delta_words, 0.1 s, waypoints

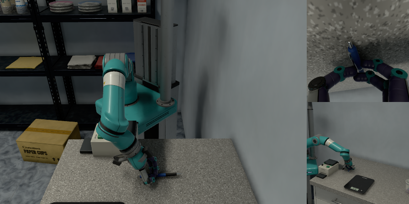R 1 603 538, 50 86 0, 13 -8 99, 0, tips 0 -8 107, 10 10 111, -10 -1 105. Camera 612, 0 52 85, 100 1 0

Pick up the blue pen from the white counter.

R left 27 down 5 away 16 ccw 8 open 1t500510494i500483488m500495497
